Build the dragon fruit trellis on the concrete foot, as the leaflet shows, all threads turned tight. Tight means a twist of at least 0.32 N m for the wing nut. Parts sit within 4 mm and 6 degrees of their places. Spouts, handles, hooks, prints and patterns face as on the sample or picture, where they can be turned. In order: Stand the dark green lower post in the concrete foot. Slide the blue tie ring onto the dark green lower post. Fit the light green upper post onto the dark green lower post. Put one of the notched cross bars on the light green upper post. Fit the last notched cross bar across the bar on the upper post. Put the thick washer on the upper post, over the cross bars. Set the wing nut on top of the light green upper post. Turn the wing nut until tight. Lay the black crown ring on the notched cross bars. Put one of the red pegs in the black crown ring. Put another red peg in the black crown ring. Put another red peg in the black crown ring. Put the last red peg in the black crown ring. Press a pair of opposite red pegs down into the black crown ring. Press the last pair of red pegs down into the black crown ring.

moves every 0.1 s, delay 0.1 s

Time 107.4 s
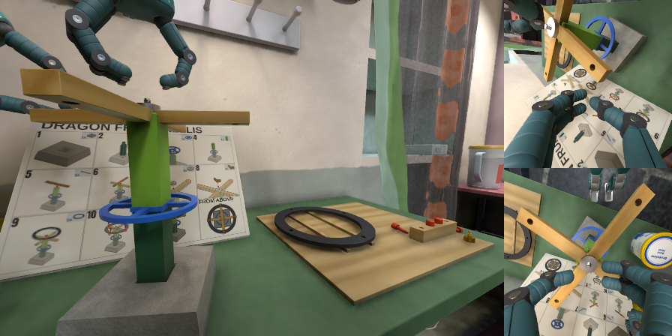C505 R466479313504600504428506431035t500473630i512525631m488525631e536434320 L428484320554574539440567457003t500511645i512490646m488491646e415432225 E460506

hold
hold
R500500500t500497503i500503503m500503503
Rt500489511i500516512m500515512
Rt500468517i500533517m500533517
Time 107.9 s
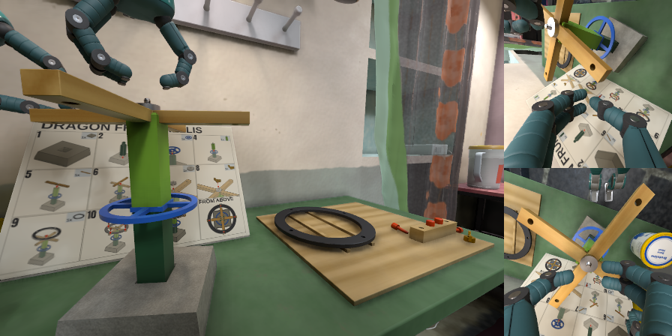C505 R466479313504600504428506431036t500473631i512526631m488526631e536434320 L428484320554574539440567457003t500511645i512490646m488491646e415432225 E460506

Rt500463513i500541512m500541512
Rt500467504i500528504m500528504
Rt500481498i500515499m500515499
Rt500491498i500507499m500507499
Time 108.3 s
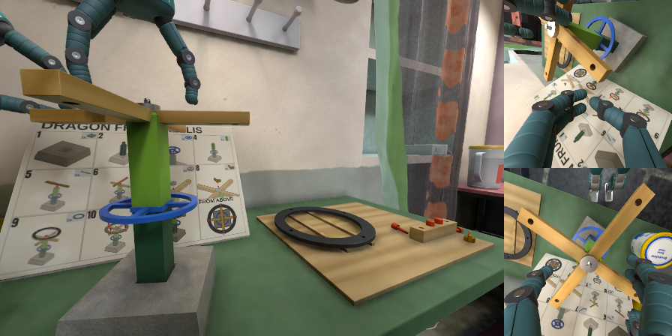C505 R466479313504600504428506431116t500434647i512567648m488567648e536434320 L428484320554574539440567457003t500511645i512490646m488491646e415432225 E460506

hold
Rt500501500i500499500m500499500
R500492500t500513500i500489500m500489500e502492496
R501481500i500489500m500489500e503485492
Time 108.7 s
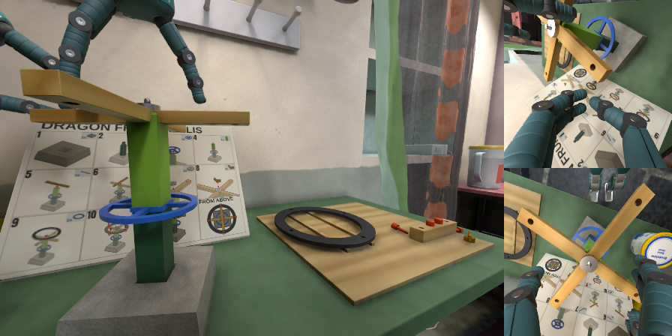C505 R466479313504600504428506431126t500427646i512572647m488572647e536433320 L428484320554574539440567457003t500511645i512490646m488491646e415432225 E460506

R515478504t500510499i500490499m500490499e515487496
R534483509t500507499i500490499m500490499e532493503
R547491513499500501500t500505500i500489500m500489500e546499507
R551498514t500505500i500489500m500488500
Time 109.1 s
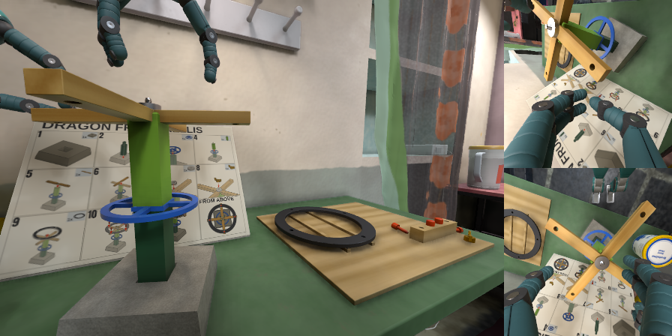C505 R475471316504600504428506431098t500441645i512557647m488557647e543428319 L428484320554574540440567457003t500511645i512490646m488491646e415432225 E460506

R552500514t500506500i500488500m500488500
R551501513t500507500i500489500m500489500
R551502513t500508500i500488500m500488500
R552505514500499500500t500508500i500488500m500488500
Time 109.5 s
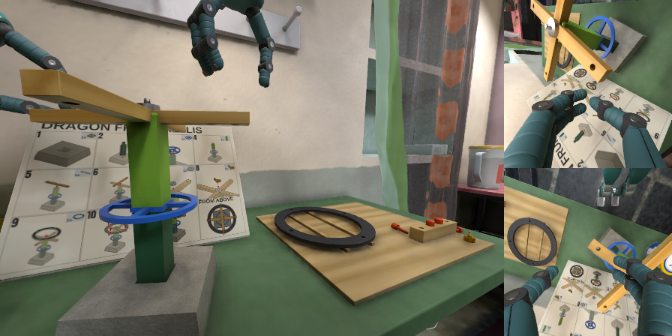C505 R498471322503600503428504431077t500448646i512543647m488543647e566431321 L428484320554574539440567457003t500511645i512490646m488491646e415432225 E460506

R552508514t500509500i500488500m500488500
R551510514499500500500t500509500i500488500m500489500
R550513514t500509500i500495500m500495500
R549516513t500512500i500495500m500495500
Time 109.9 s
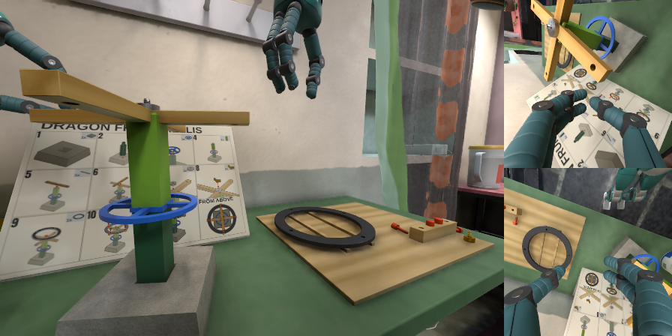C505 R521475328502600503428503431053t500459646i512529647m488529647e588438317 L428484320554574539440567457003t500511645i512490646m488491646e415432225 E460506

R549519513t500512500
R548521513500500500500t500501499i500496499m500497499
R547523512t500501500i500499500m500499500
R547524512500500500500t500502500i500499500m500499500
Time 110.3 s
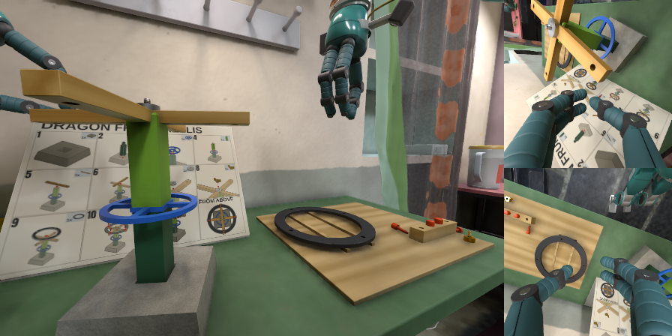C505 R542483333502600502428503431040t500468645i512525646m488525646e606445308 L428484320554574539440567457003t500511645i512490646m488491646e415432225 E460506

R546526512t500507499i500497499m500497499
R545527512t500509498i500494498m500494498e525513473
R544527512500500500500t500499500i500501500m500501500e522513474
R544527513t500499501e519510475
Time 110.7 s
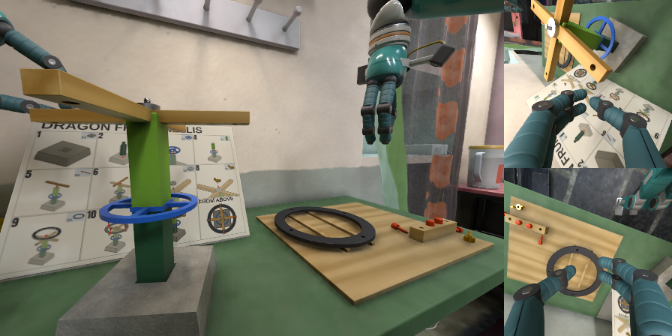C505 R563495339502600502428503430030t500475644i512522645m488522645e620450296 L428484321554574539440567457003t500511645i512490646m488491646e415432225 E460506

R545527512500500500500e516507476
R545528511e513506478
R545528512500500500500e510505481
R544527512e508504484
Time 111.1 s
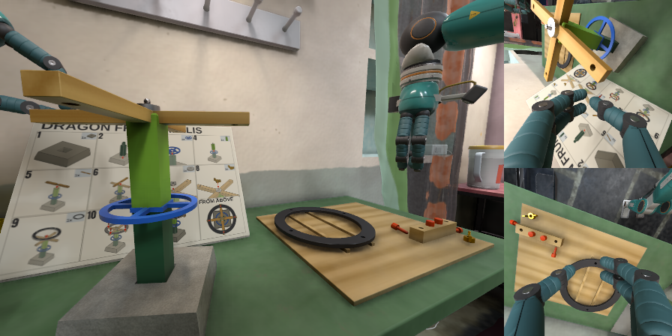C505 R583507344501600501429502430035t500473645i512525646m488525646e627454285 L428484320554574539440567457003t500511645i512490646m488491646e415432225 E460506

R544527512e506504487
R545528512500500500500e504503491
R545527512e503503494
R544526512e502503498
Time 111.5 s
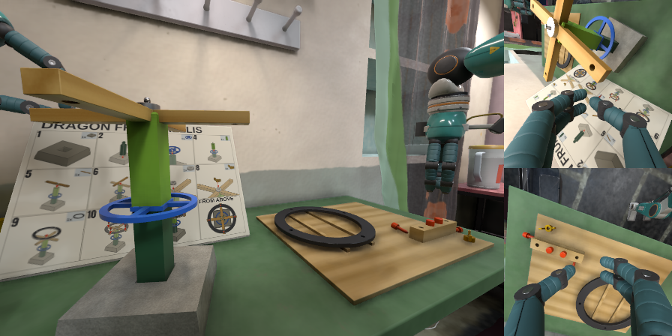C505 R602519349500600501429501430035t500473645i512525646m488525646e630456280 L428484320554574539440567457003t500511645i512490646m488491646e415432225 E460506

R544527512e500503502
R544528512e498503506
R542529511500500500500e497504509
R536529510
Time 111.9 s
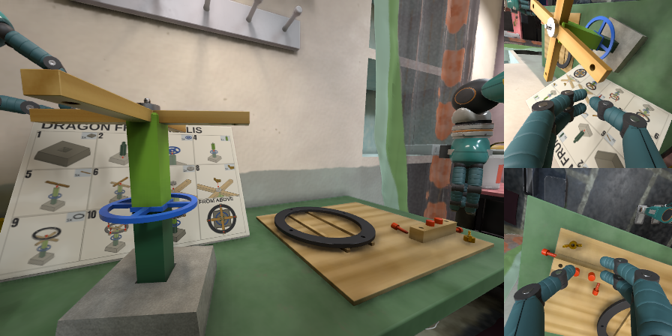C505 R622531354500600500429500430035t500473645i512525646m488525646e630457281 L428484321554574539440567457003t500511645i512490646m488491646e415432225 E460506

R525527507501500500500
R512523503
R503513501
R500504500
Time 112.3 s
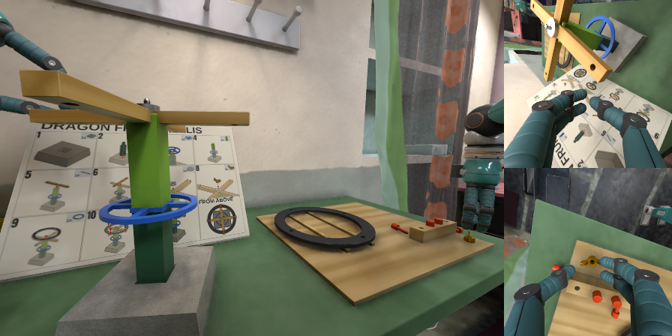C505 R631543356499600500429500430035t500473645i512525646m488525646e628459286 L428484320554574539440567457003t500511645i512490646m488491646e415432225 E460506

hold
R500500500
hold
R499503501
R499507502499501499500
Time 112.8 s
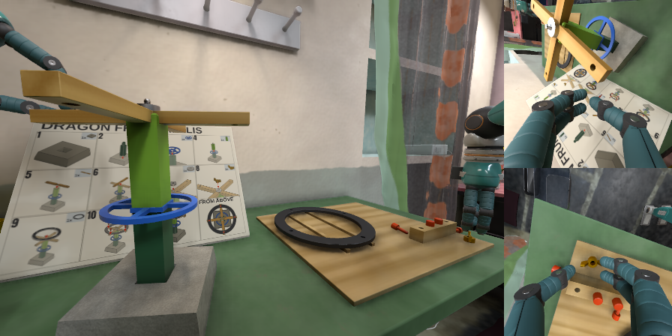C505 R631543356500600501429500430035t500473645i512525646m488525646e628459286 L428484320554574539440567457003t500511645i512490646m488491646e415432225 E460506

R499510502499502499500
R500511501e495496507
R500511500e495495508
R500510499e496497506
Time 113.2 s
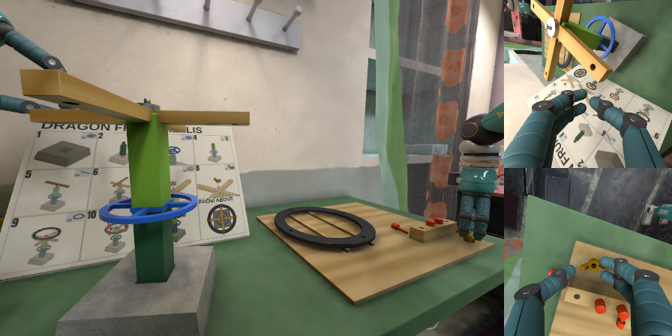C505 R631547357501600500427500431035t500473645i512525646m488525646e626458289 L428484321554574539440567457003t500511645i512490646m488491646e415432225 E460506

R500506500e497498504
hold
hold
hold
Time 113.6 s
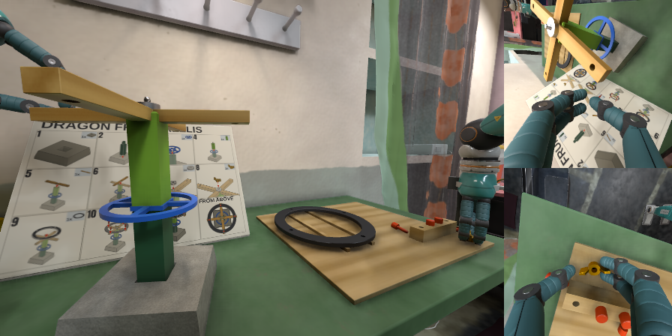C505 R631549357500600500427500431035t500473645i512525646m488525646e624456291 L428484320554574539440567457003t500511645i512490646m488491646e415432225 E460506

Rt500502500i500499500m500499500
Rt500505500i500496500m500496500
hold
Rt500505500i500496500m500496500
Rt500505500i500496500m500496500
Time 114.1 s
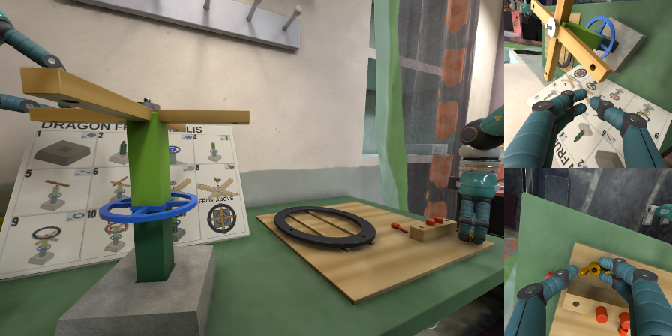C505 R631549357500600500427500431029t500477645i512523646m488523646e624456291 L428483320554574539440567457003t500511645i512490646m488491646e415432225 E460506

Ri500496500m500496500
Rt500502500i500499500m500499500
Rt500505498i500497499m500497499
Rt500509496i500495498m500494498
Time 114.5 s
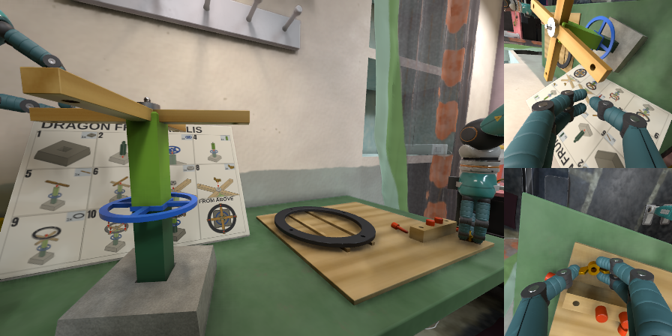C505 R631549357500600500427500431023t500480646i512520647m488520647e624456291 L428484320554574539440567457003t500511645i512490646m488491646e415432225 E460506

Ri500494498
Rt500509497i500493498m500492498
Rt500508498
hold
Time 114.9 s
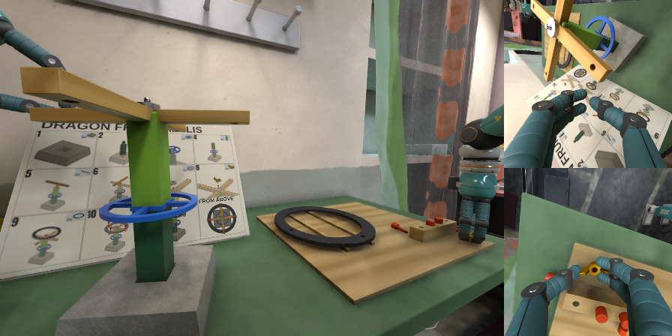C505 R631549357500600500427500431020t500482644i512519646m488520646e624456291 L428484320554574539440567457003t500511645i512490646m488491646e415432225 E460506

hold
R500496500
R499491500
R498484499500494500500e502494495
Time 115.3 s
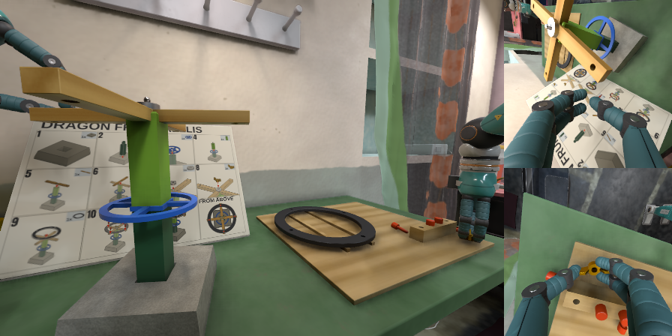C505 R631548357500600500427500431020t500482645i512519646m488519646e625456291 L428484320554574539440567457003t500511645i512490646m488491646e415432225 E460506

R497477498500485500500
R485474495499474500500
R468475491499465501500
R458475489500460501500e507500484
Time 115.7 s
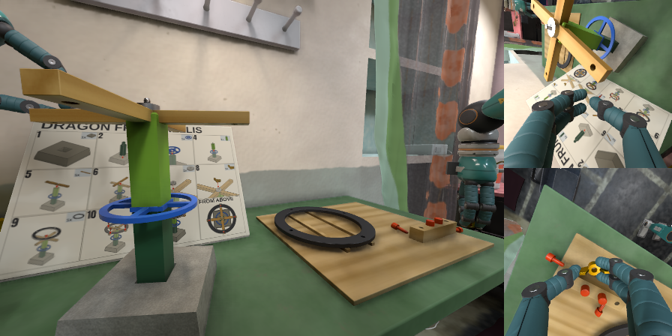C505 R626538355500600499451500413020t500482645i512519646m488519646e626454287 L428484320554574539440567457003t500511645i512490646m488491646e415432225 E460506

R456476488500459500500e506501487
R455476488500458500500e503500493
R456477488499458501500e501500497
R456477488499458501500e500501501
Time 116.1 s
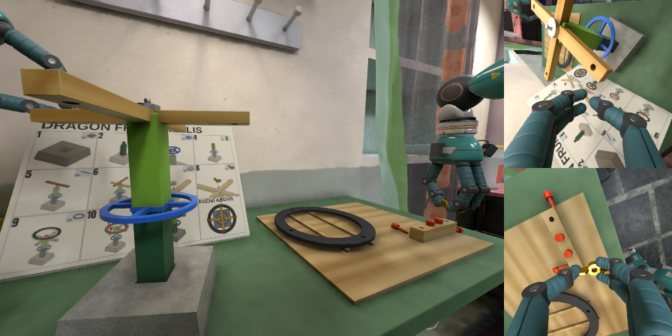C505 R606527350500600500512500401020t500482645i512519646m488519646e629454281 L428484320554574539440567457003t500511645i512490646m488491646e415432225 E460506

R455476488500459501500e499501504
R455477488500459501500e497500508
R455477488499458501500e494499512
R456476488499458501500e492499515
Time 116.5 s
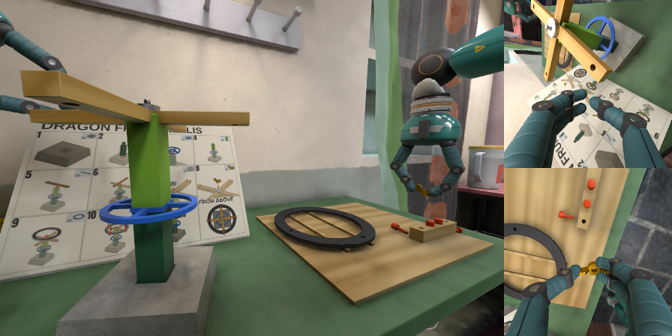C505 R587517345500600500569500428020t500482645i512519646m488519646e628454283 L428484320554574539440567457003t500511645i512490646m488491646e415432225 E460506

R456477488500459500500e491498517
R455476488500459501500e489497520
R455477487499458501500
R455476488499458500500
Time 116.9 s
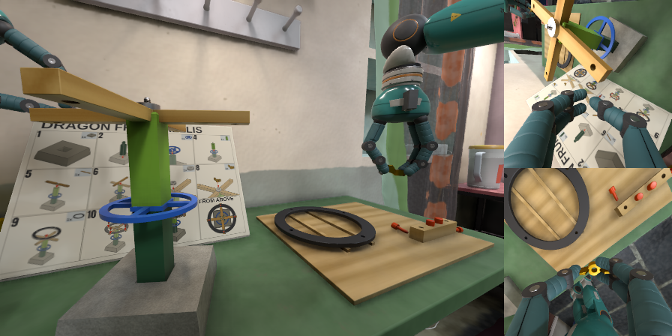C505 R567506339500600499599500483020t500482645i512519646m488519646e624453290 L428483320554574539440567457003t500511645i512490646m488491646e415432225 E460506

R455476488500458500500
R455476488500458501500
R456477488500459501500
R455476487500458501500
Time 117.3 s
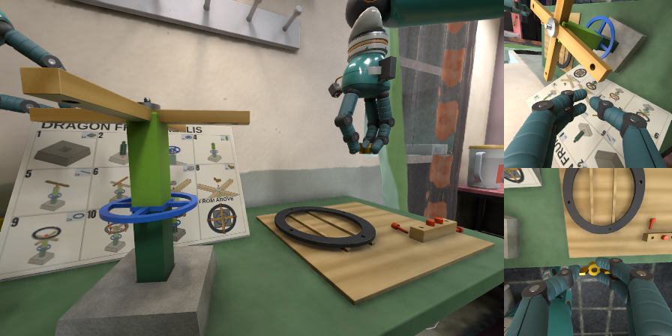C505 R547496334501600499589500546020t500482645i512519646m488519646e615449301 L428484320554574539440567457003t500511645i512490646m488491646e415432225 E460506

R455476488500459501500
R455477488500459500500e464484522
R455477488500458500500e461481519
R455478487500458500500e460481516
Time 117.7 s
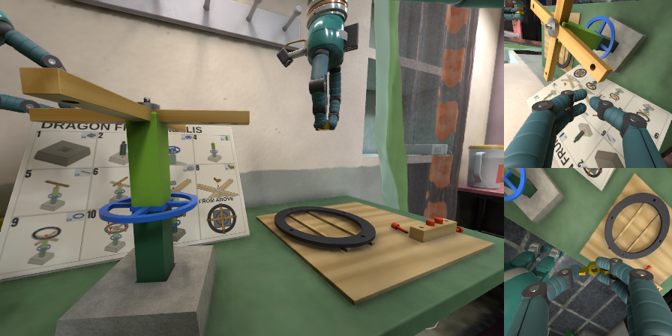C505 R527486329501600500543500590020t500482645i512519646m488519646e600443312 L428484320554574539440567457003t500511645i512490646m488491646e415432225 E460506

R455479487500459500500
R454480487500459501500
R453482487499458501500
R453485487500458500500
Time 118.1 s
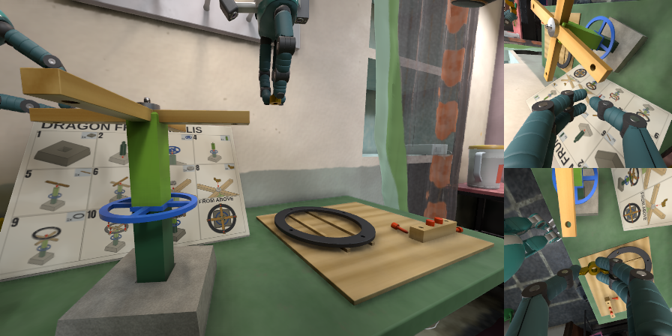C505 R507477323501600500481500598020t500482645i512519646m488519646e581436319 L428484320554574539440567457003t500511645i512490646m488491646e415432225 E460506

R452487487500458500500e450490505
R451491486500458501500e452493502
R450495486500458501500e451496500
R452500487500459501500e453499498
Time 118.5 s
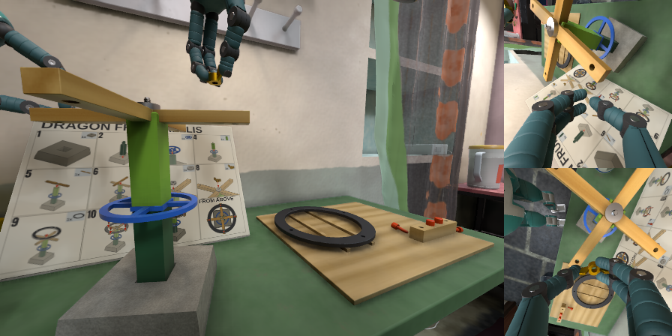C505 R485472317501600500426500567020t500482645i512519646m488519646e560432322 L428484320554574539440567457003t500511645i512490646m488491646e415432225 E460506

R456507488500462500500
R468509492501471501500
R484513496501483501500
R495510498500492500500
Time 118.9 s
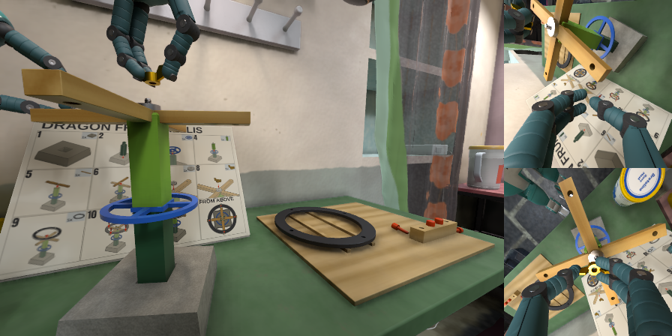C505 R469475313501600501403500524020t500482645i512519646m488519646e541433321 L428484320554574539440567457003t500511645i512490646m488491646e415432225 E460506

R499505500
R500501500500500501500
hold
hold
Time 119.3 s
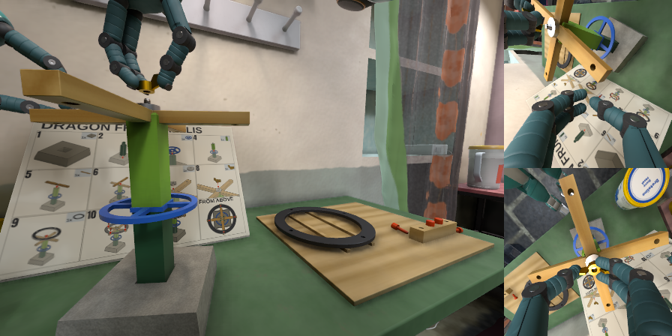C505 R468477312500600501402500519020t500482645i512519646m488519646e540435322 L428484320554574539440567457003t500511645i512490646m488491646e415432225 E460506

R500502501
R499505502501500501500
R499506502
R500505501
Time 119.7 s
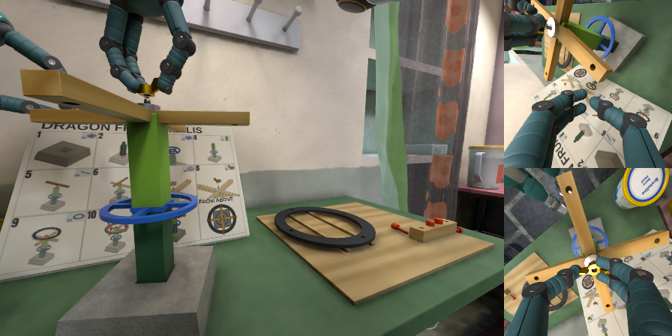C505 R468478313499600502402499519020t500482645i512519646m488519646e540435322 L428484320554574539440567457003t500511645i512490646m488491646e415432225 E460506

R500504500
R500504500
R500503499500507500500
R500501499500518500500
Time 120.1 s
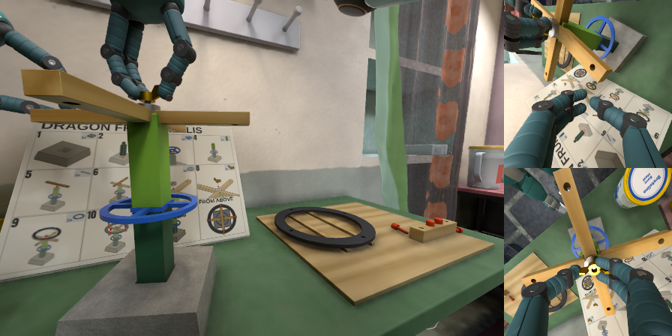C505 R468480313499600502402499521020t500482645i512519646m488519646e541436323 L428484320554574539440567457003t500511645i512490646m488491646e415432225 E460506

R499500498500530500500
R498500497499541500500e500490495
R498500497499546500500
R497500498500548500500
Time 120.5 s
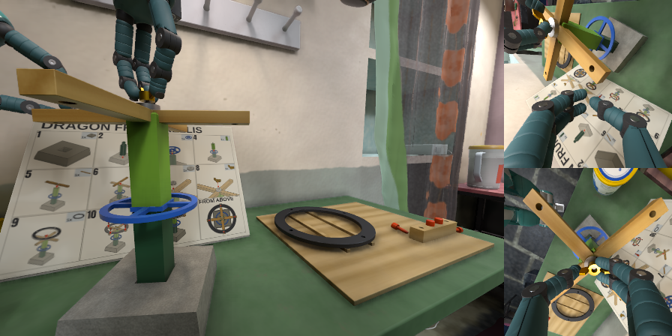C505 R467480312500600501425499566020t500482645i512519646m488519646e540434321 L428484321554574539440567457003t500511645i512490646m488491646e415432225 E460506

R497500498500548500500
R497500499500549500500
R497500500499548501500e499490494
R496500500499548501500
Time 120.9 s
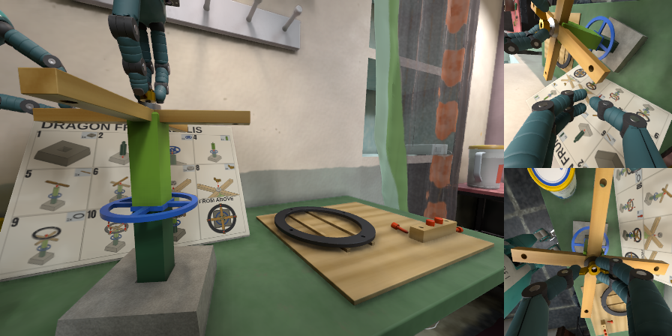C505 R466480311501600501488499599020t500482645i512519646m488519646e539431319 L428484320554574539440567457003t500511645i512490646m488491646e415432225 E460506

R497500501500549500500
R497500501500548500500
R497500502500548500500e499490493
R497500502499548500500
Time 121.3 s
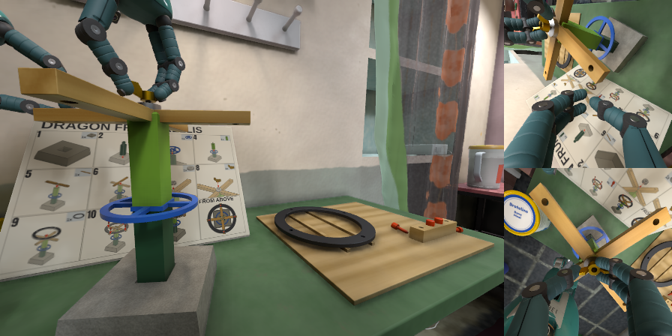C505 R465480312501600500558499582020t500482645i512519646m488519646e539427317 L428484320554574539440567457003t500511645i512490646m488491646e415432225 E460506

R498500502499548501500
R498500503500548501500
R499500504500548500500e500492494
R500500504499548500500e501490493
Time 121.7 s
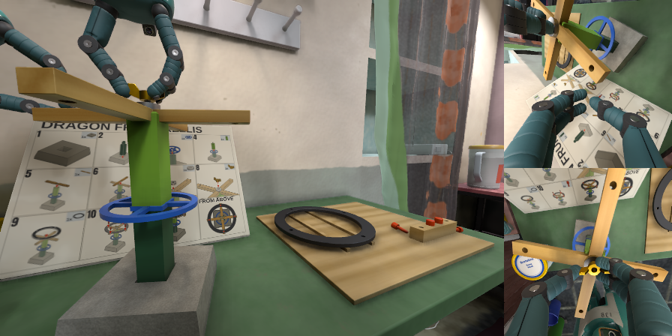C505 R464480313500600500598500522020t500482645i512519646m488519646e538423314 L428484320554574539440567457003t500511645i512490646m488491646e415432225 E460506

R500500503499548501500e502490493
R501500503499549500500
R502499503500549500500
R502500503500548500500
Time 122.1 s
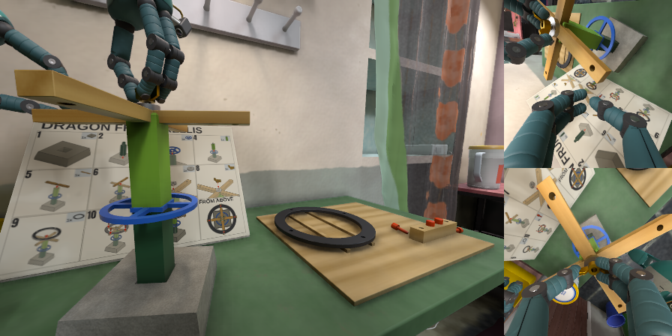C505 R464480314499600499587500451020t500481645i512518646m488519646e539420311 L428484320554574540440567457003t500511645i512490646m488491646e415432225 E460506

R502499502500548500500e503490491
R502499501499548501500
R503499501499548501500
R504499501500548500500e502488489
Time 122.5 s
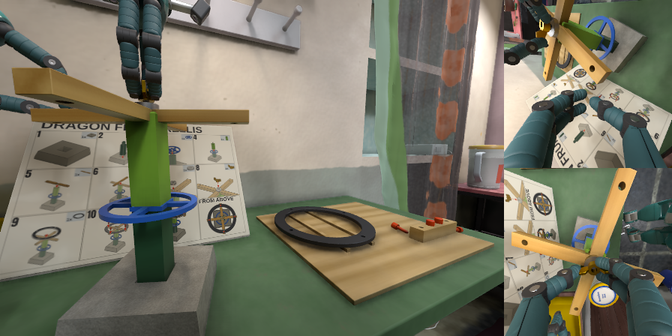C505 R465480315498600499531500405020t500481645i512518646m488519646e540416308 L428484320554574539440567457003t500511645i512490646m488491646e415432225 E460506

R504500499500548500500e502489489
R503500498499548500500i500495499m500492497e501494494
R503500499499548500500e503500501
R503499499499548500500
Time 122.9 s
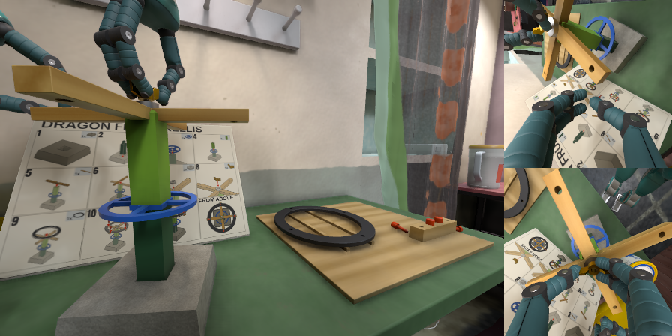C505 R467480315498600500460500408020t500481645i512519646m488519646e541411305 L428484320554574539440567457003t500511645i512490646m488491646e415432225 E460506

R502500499499541501500e503498499
R501500498500531500500e502502502
R501499499500519500500
hold
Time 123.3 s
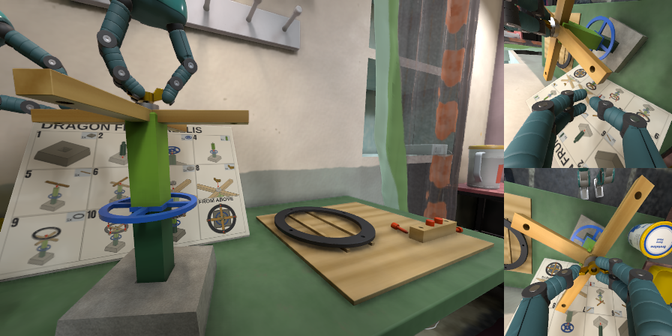C505 R467480315498600501418499443020t500481645i512519646m488519646e542411305 L428484321554574539440567457003t500511645i512490646m488491646e415432225 E460506

R500499500500501500500
hold
Rt500508497m500494497
Rt500503499i500498499m500497499
Rt500499500i500501500m500501500
Rt500498500i500502500m500501500
R500499499t500498500i500503500m500502500
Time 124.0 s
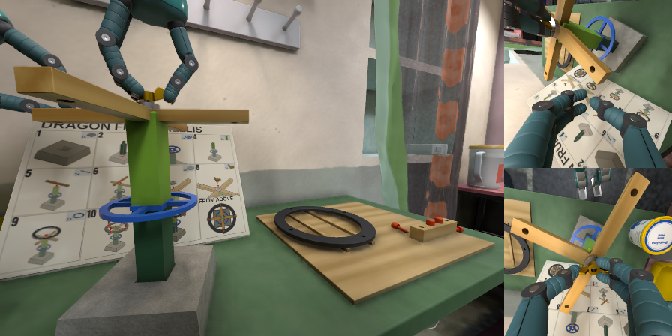C505 R468480315498600501416499445023t500480646i512520646m488520646e542411305 L428483320554574539440567457003t500511645i512490646m488491646e415432225 E460506

R500497499
R500494500t500499500i500501500
R500491500
R500489500
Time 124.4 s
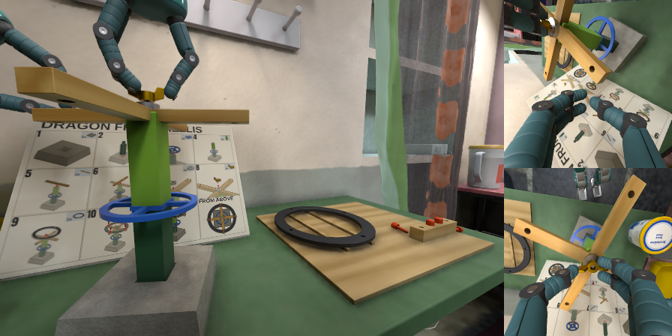C505 R468478314498600501416499445027t500478646i512522646m488521646e542411304 L428483320554574539440567457003t500511645i512490646m488491646e415432225 E460506

R501490500500491500500m500499500
R501493500500477500500t500499500m500499500
R501497501501464499500m500501500
R501499501501454499500m500501500
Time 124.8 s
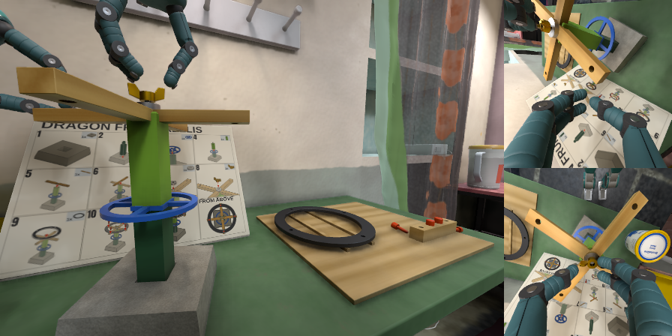C505 R468474315498600501431499427027t500477646i512522646m488521646e543411305 L428483320554574539440567457003t500511645i512490646m488491646e415432225 E460506

R501500501501449499500
R501500502501448500500
R500500502501447500500e501510509
R500500502501447499500
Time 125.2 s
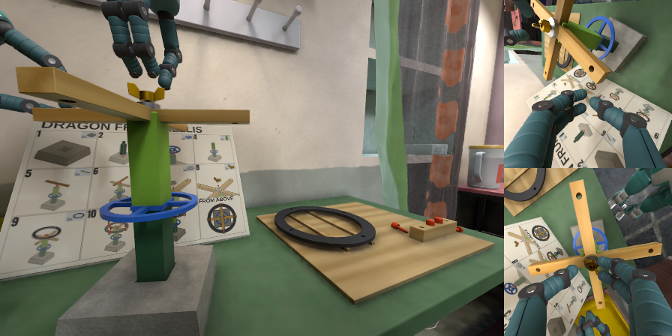C505 R468474315498600501501501400028t500477646i512522646m488522646e544416310 L428483320554574539440567457003t500511645i512490646m488491646e415432225 E460506

R499500501501447499500
R498499501501448500500e498507506
R498501501501448499500
R497501501500448499500
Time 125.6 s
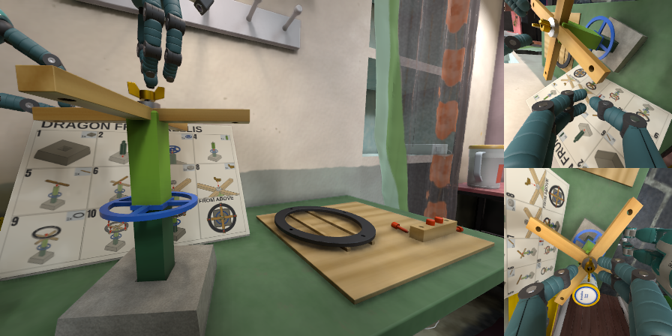C505 R468474316499600501573501431028t500477646i512522646m488522646e543420313 L428483320554574540440567457003t500511645i512490646m488491646e415432225 E460506

R497502501500447499500
R497500500501447500500
R497500499501447500500e495506503
R497500498500448499500
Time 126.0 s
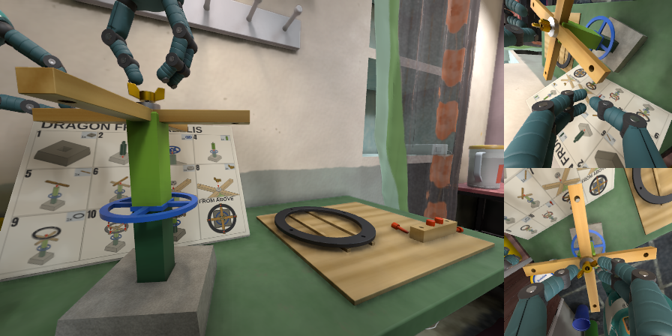C505 R466474316499600500600501505028t500477646i512522646m488522646e541425316 L428484320554574539440567457003t500511645i512490646m488491646e415432225 E460506

R497499498500447499500
R497502498500447500500
R497501498500448500500
R498500497500448499500e495505502
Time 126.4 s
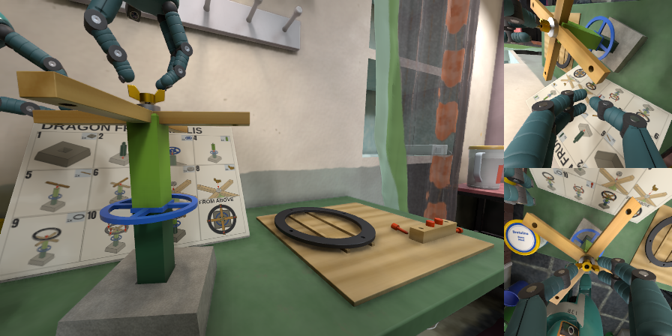C505 R465475315500600500566500575028t500477646i512522646m488522646e538430318 L428484320554574539440567457003t500511645i512490646m488491646e415432225 E460506

R499500496500447499500
R499500496500448500500
R499498497500463500500
R500500499500484500500
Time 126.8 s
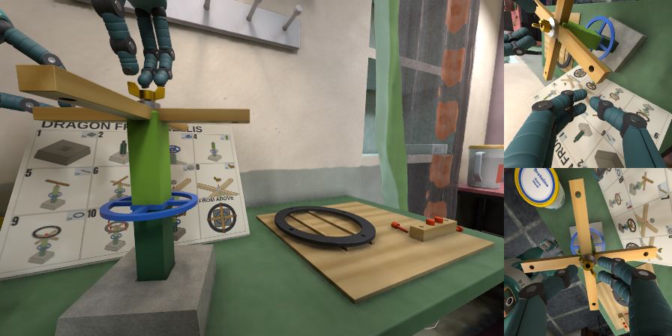C505 R464474314501600501496499600028t500477646i512522646m488522646e536432320 L428483320554574540440567457003t500511645i512490646m488491646e415431225 E460506

hold
hold
R500503500t500502500i500499500m500499500
R501506500500501500500t500504499i500498500m500498500
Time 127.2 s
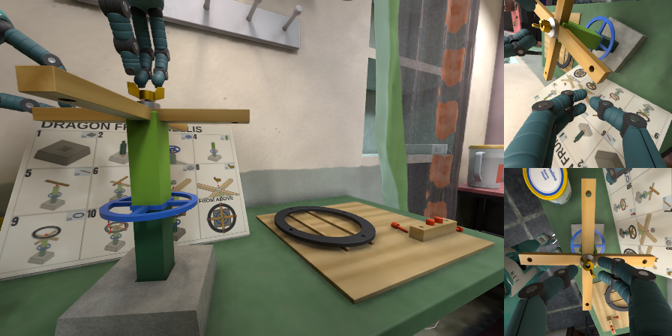C505 R464474313501600501488499599028t500477646i512522646m488522646e536433320 L428483320554574539440567457003t500511645i512490646m488491646e415432225 E460506

R501509501500503501500t500512496i500491498m500492498
R500510501500509501500t500504499i500498500m500498500
R500507502500527500500t500510497i500493498m500493498e503496498
R500503502500544500500t500495502i500502501m500502501
